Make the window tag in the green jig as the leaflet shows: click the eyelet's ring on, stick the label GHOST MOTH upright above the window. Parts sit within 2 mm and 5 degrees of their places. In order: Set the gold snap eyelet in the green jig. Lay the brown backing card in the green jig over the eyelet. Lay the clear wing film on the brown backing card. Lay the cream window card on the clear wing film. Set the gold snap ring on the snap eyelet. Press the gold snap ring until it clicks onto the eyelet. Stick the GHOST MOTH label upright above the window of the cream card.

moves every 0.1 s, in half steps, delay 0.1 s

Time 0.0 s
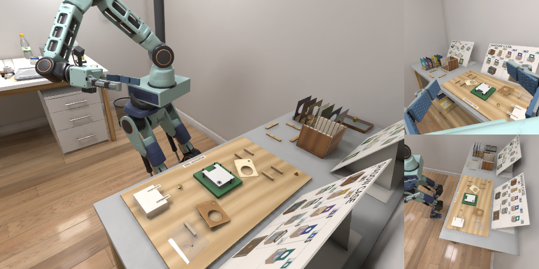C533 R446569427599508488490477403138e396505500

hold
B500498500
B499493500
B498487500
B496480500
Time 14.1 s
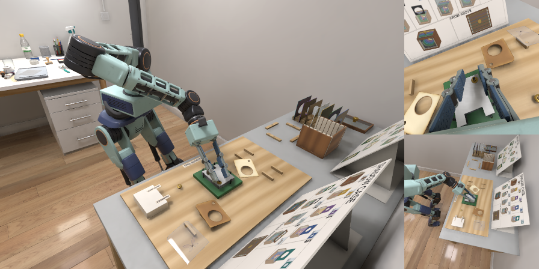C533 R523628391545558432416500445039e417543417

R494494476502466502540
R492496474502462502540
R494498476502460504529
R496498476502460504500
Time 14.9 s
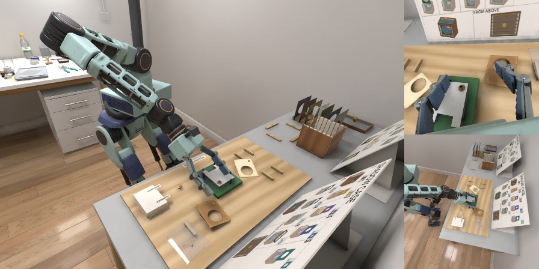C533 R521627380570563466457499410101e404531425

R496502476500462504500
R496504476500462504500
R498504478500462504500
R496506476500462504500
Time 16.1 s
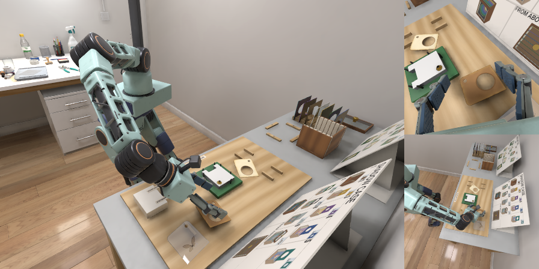C533 R519632365566570527540497409101e432549414

R499512486498480500500
R499506492498490500500
hold
hold
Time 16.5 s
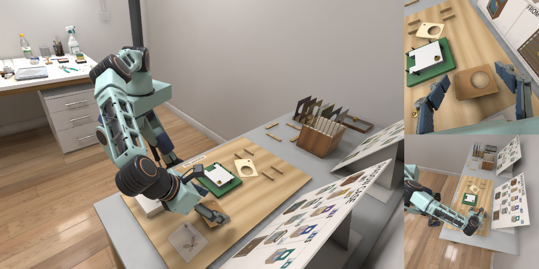C533 R518633363562570535552497415101e438557414

hold
R498512500
R496522502
R498524500
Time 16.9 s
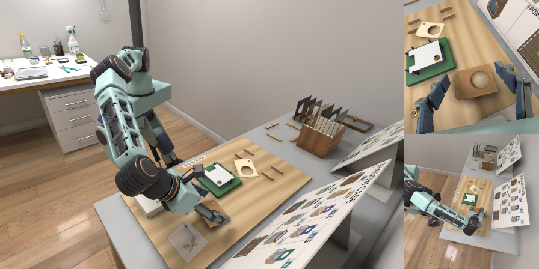C533 R518635363562570535552497415101e438558413

R500516500
R502510500500498502500
R500506500
R500502500500500500500
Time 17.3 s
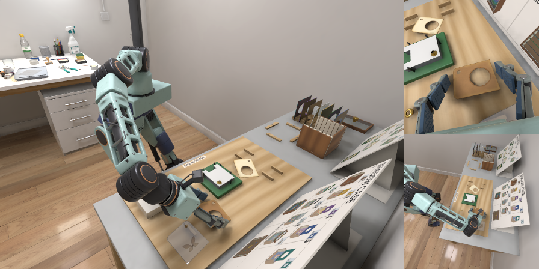C533 R518638363561571536553497415101e439560413

hold
hold
hold
R500500500500500500488
hold
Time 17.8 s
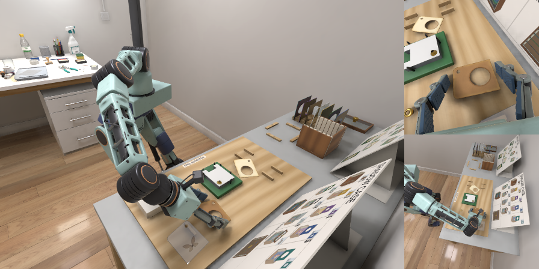C533 R518638363561571536552497415101e439560413

hold
hold
hold
hold
R500488500500502500500
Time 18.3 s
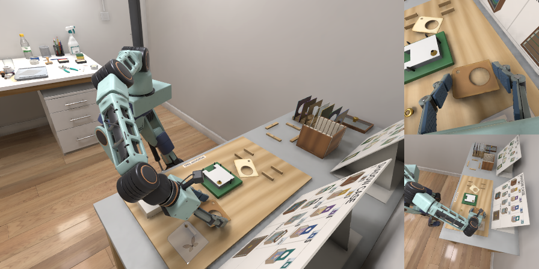C533 R518638363561571536552497415091e439560413

R500476502500504500500
R500470506500516500500
R501472514502528498500e437426510
R499474518502536498500e429420517
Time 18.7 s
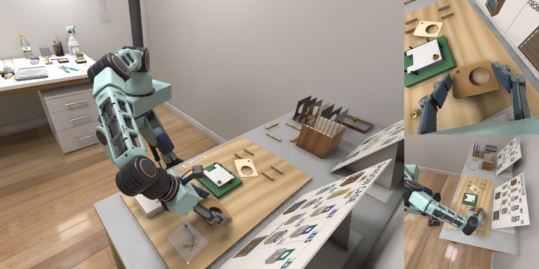C533 R518634364564570530545497411091e431549414

R499480520502538498500
R501486520500538498500
R499490518500538498500
R499492518502540498500
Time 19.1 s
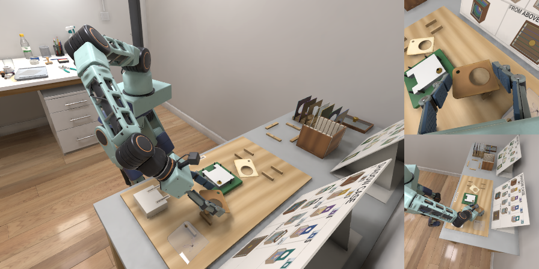C533 R518630368572569511517497402091e419534420

R501494518502538498500
R501492520502538498500
R501492518500538498500
R501494518500538498500
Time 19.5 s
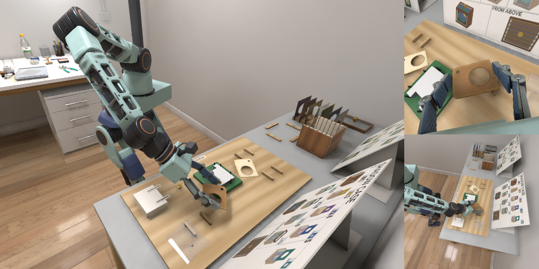C533 R518628372573567489488498401091e412526425

R501496518500538498500
R501496518500538498500
R503496518500538498500
R503498518500538498500e496506498
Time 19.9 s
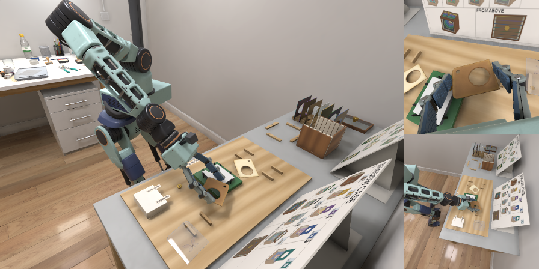C533 R519627376568566469460498408091e407526426

R501498518500540498500e506508496
R503496518500538498500e513512491
R503496518500538500500e523514486
R503498518498538500500e535514484
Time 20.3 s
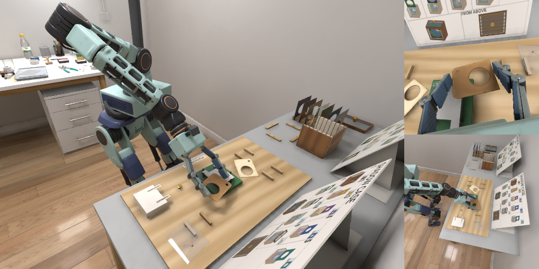C533 R519626380557565450435499424091e410528424

R503500518498538498500e547512485
R503498516498538498500e557512486
R503498516498540500500
R505500516498540500500
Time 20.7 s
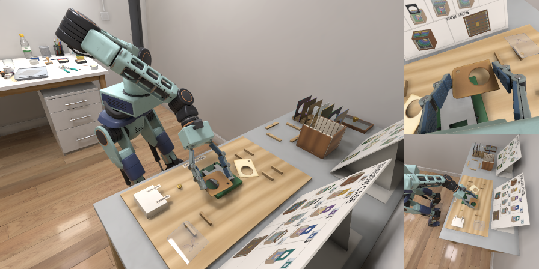C533 R520626384541564435416499446091e421530421

R505500518498540498500
R505500518498540500500
R505500516498538500500
R505500516498540500500
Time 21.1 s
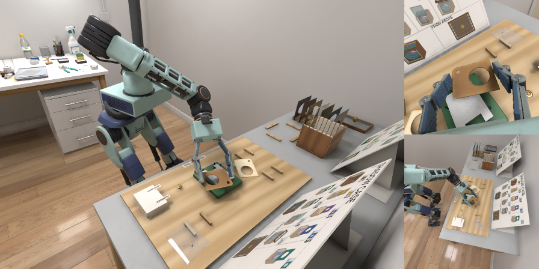C533 R521626388520563425404499473091e437534420

R503500516498540500500e576528501
R505500518498540500500e572532503
R505500516498538500500
R505500516498538500500
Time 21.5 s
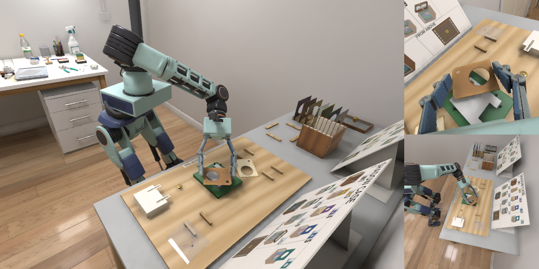C533 R522626392497561421400500503091e453540420

R505502514498540500500
R505504516498540502500e572512523
R505504516498538502500e575494535
R505502516496538500500e575486543
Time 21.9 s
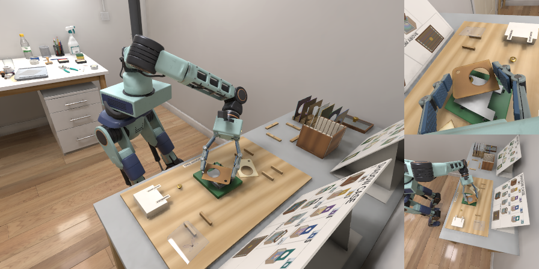C533 R523626395474560425405499532091e468542425

R503504516498538500500e569490543
R503504516498540500500e565496544
R503504514498538502500e561504542
R505506514500538502500e557514538
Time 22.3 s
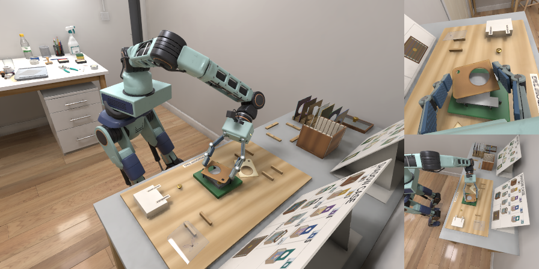C533 R523627398452558434419500559091e483542435

R505510514500534500500e546520531
R503516510498524500500e536522524
R500518506498514500500e521516515
Re511506507
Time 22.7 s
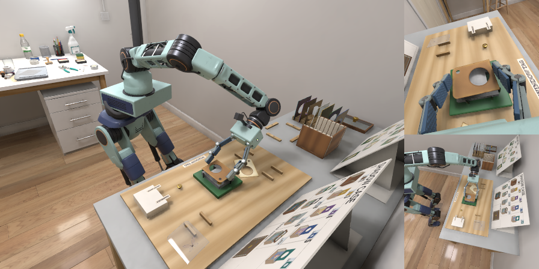C533 R524629401439557446434500575091e491546440

hold
hold
hold
R502502500498500502500
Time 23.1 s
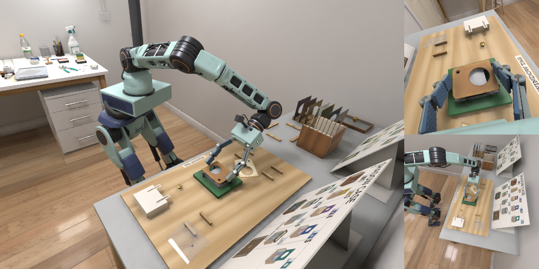C533 R524630401438557447435500576091e491546440

R502502500494500504500e515506513
R502502500e513500513
hold
hold
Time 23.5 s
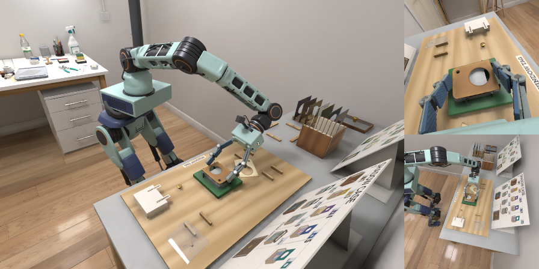C533 R525630401437555445435501576091e493546442

hold
R500504500502498498500
R500506500502498496500e498490502
R500508500e505492508
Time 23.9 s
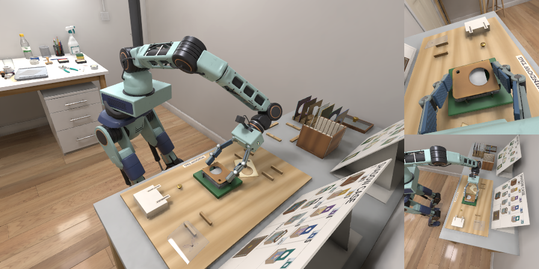C533 R525631401438556445434501575091e493545442

R500510502e507498508
R500508500e504498506
R500504500502500500497
R500500500
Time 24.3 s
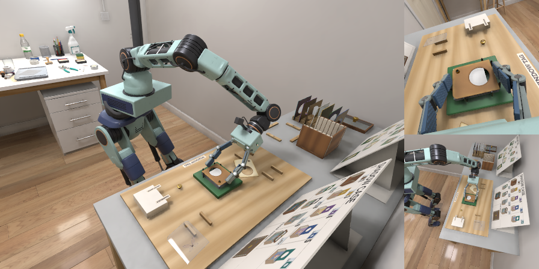C533 R525632401438556445434501575092e494545444

hold
hold
hold
R500500500500500500510
hold
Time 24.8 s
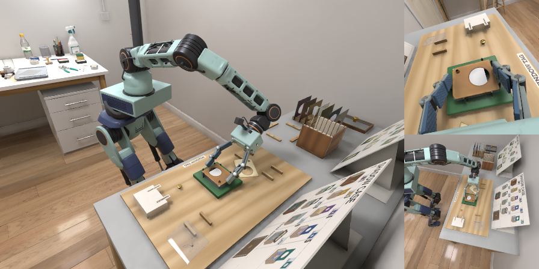C533 R525632401438557445434501575092e493545443

hold
hold
R500492500
R500480500
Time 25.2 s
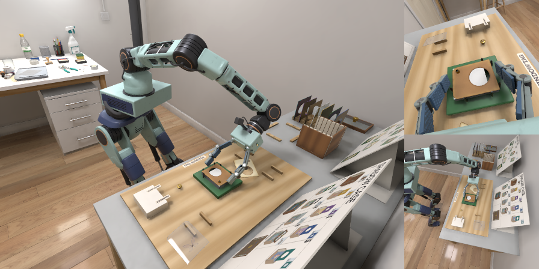C533 R525632401438557445434501575102e493544443

R500478500
R500488500
hold
hold
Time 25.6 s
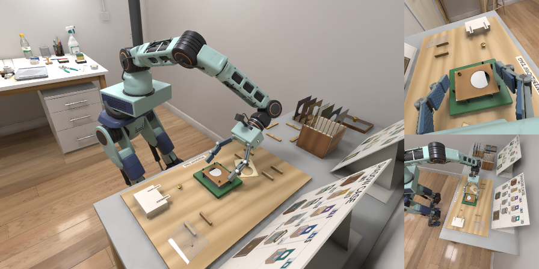C533 R525629401438557445434501575101e493542444

R493494482
R485488461502500498500
R475486434504498494500
R468488416506498494500
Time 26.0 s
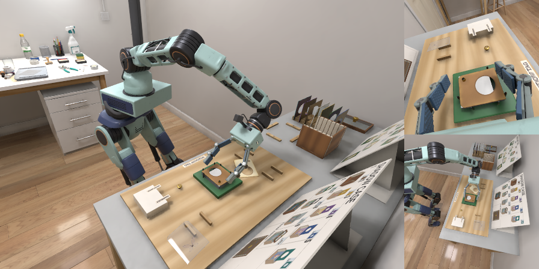C533 R522627393440559446434501575101e489540441

R465494406506498494500
R465500404506496494500
R465502406506496494500
R465506406504496494500e462512467
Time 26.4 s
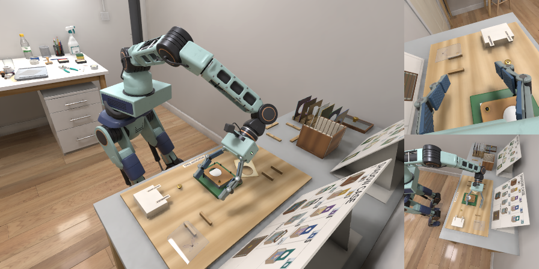C533 R514626372443564448433500574102e480539434

R465510406504496494500
R465514406504496494500
R468514408504496494500
R468518412504498494500
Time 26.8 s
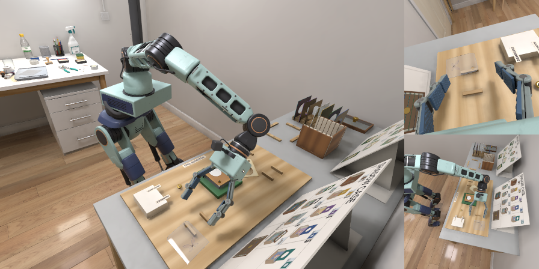C533 R506629352447568449431500572101e474545428

R473520430504498494500
R483518451
R492510476
R499504492
